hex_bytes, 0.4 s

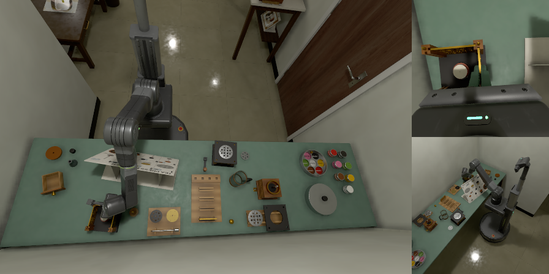R -367 1132 40, -44 90 3, 8 0 100, 3. Base. Camera 2003, 13 92 37, 99 -14 0

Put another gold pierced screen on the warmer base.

7F68068167FE80E801D52800800800
